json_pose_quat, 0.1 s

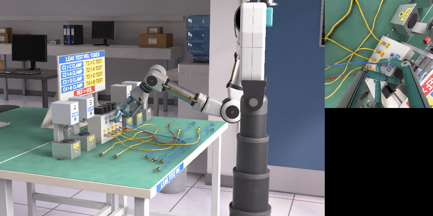R 614 -256 94, 64 -10 -76, 75 -12 65, 37, tips 0 53 154, 10 1 198, -10 2 198. Base. Camera -22 1854 562, 20 -96 -18, -98 -20 0
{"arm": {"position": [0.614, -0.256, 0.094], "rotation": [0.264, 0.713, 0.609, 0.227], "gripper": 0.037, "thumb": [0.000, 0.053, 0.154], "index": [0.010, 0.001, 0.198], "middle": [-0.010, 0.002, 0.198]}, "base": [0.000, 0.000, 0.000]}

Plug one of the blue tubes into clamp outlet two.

{"arm": {"position": [0.617, -0.256, 0.095], "rotation": [0.265, 0.712, 0.609, 0.227], "gripper": 0.022, "index": [0.003, 0.002, 0.197], "middle": [-0.002, 0.003, 0.196]}}
